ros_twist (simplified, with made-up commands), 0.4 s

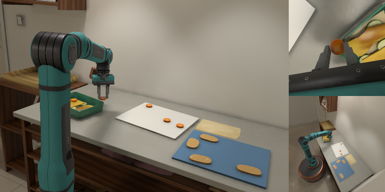R 602 146 99, 0 -1 -100, -71 71 -1, 32. Camera -574 -574 600, 87 35 -33, 40 -92 7

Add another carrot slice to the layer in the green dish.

twist: {linear: {x: -0.086, y: 0.223, z: 0.000}, angular: {x: 0.00, y: 0.00, z: 0.00}}
gripper: {position: 0.031}
